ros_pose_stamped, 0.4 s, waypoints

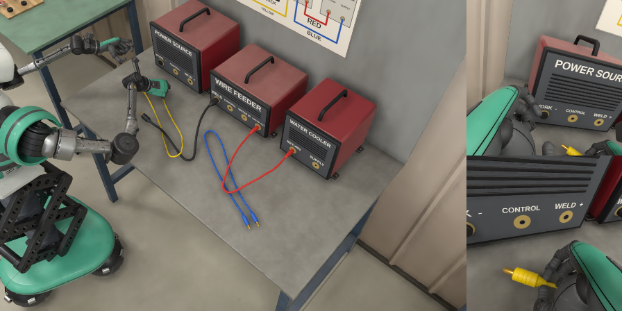R 671 -192 16, 31 34 -89, 70 -71 -3, 0, tips 17 35 106, 19 55 108, 7 45 63, -10 43 56, -22 42 51. L 661 -54 153, 21 -79 -57, -98 -15 -16, 25, tips 16 -19 107, 17 -74 108, 6 -44 75, -10 -40 66, -22 -39 60. Base. Camera -339 -1256 1398, 51 34 -79, 57 -82 2
right_pose: {position: {x: 0.6712, y: -0.1922, z: 0.0157}, orientation: {x: -0.900, y: -0.368, z: -0.212, w: 0.101}}
right_gripper: {position: 0.0000}
right_thumb: {thumb_x: 0.0173, thumb_y: 0.0351, thumb_z: 0.1061}
right_index: {index_x: 0.0188, index_y: 0.0550, index_z: 0.1080}
right_middle: {middle_x: 0.0067, middle_y: 0.0450, middle_z: 0.0628}
right_ring: {ring_x: -0.0099, ring_y: 0.0432, ring_z: 0.0562}
right_little: {little_x: -0.0215, little_y: 0.0416, little_z: 0.0508}
left_pose: {position: {x: 0.6611, y: -0.0539, z: 0.1529}, orientation: {x: 0.648, y: -0.605, z: 0.392, w: 0.245}}
left_gripper: {position: 0.0247}
left_thumb: {thumb_x: 0.0160, thumb_y: -0.0191, thumb_z: 0.1067}
left_index: {index_x: 0.0166, index_y: -0.0739, index_z: 0.1077}
left_middle: {middle_x: 0.0060, middle_y: -0.0438, middle_z: 0.0747}
left_ring: {ring_x: -0.0101, ring_y: -0.0401, ring_z: 0.0658}
left_little: {little_x: -0.0218, little_y: -0.0395, little_z: 0.0596}
base: {forward: 0.0000, left: 0.0000, turn_left: 0.000}

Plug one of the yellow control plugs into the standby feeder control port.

right_pose: {position: {x: 0.6728, y: -0.2038, z: 0.0239}, orientation: {x: -0.941, y: -0.225, z: -0.245, w: 0.070}}
right_thumb: {thumb_x: 0.0183, thumb_y: 0.0402, thumb_z: 0.1041}
right_index: {index_x: 0.0193, index_y: 0.0507, index_z: 0.1059}
right_middle: {middle_x: 0.0067, middle_y: 0.0449, middle_z: 0.0632}
right_ring: {ring_x: -0.0100, ring_y: 0.0433, ring_z: 0.0568}
right_little: {little_x: -0.0218, little_y: 0.0416, little_z: 0.0516}
left_pose: {position: {x: 0.6610, y: -0.0538, z: 0.1528}, orientation: {x: 0.648, y: -0.605, z: 0.392, w: 0.245}}
left_gripper: {position: 0.0243}
left_thumb: {thumb_x: 0.0164, thumb_y: -0.0195, thumb_z: 0.1063}
left_middle: {middle_x: 0.0060, middle_y: -0.0433, middle_z: 0.0747}
left_little: {little_x: -0.0213, little_y: -0.0397, little_z: 0.0599}
base: {forward: 0.0000, left: 0.0001, turn_left: 0.000}
